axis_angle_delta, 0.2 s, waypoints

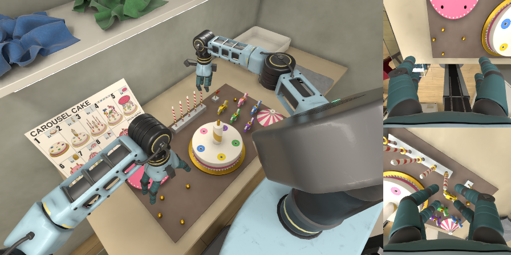R 613 -365 1031, 0 0 -100, 51 -86 0, 27, tips 18 -22 131, 19 21 131, -19 21 131, -19 -21 131. L 340 76 1118, 0 0 -100, 0 -100 0, 112, tips 19 66 131, 19 -66 131, -19 -66 131, -19 66 131. Base. Camera 97 168 1664, 47 -39 -79, -69 -72 -6

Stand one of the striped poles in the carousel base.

right position: 0.0 0.0 -1.5; rotation: -0.60 -0.79 -0.07 0.1; gripper: 2.1; thumb: 0.0 0.2 0.0; index: 0.0 -0.4 -0.1; middle: 0.0 -0.5 -0.1; ring: 0.0 0.4 -0.1
left position: 0.0 0.0 0.0
base: 0.0 0.0 0.0
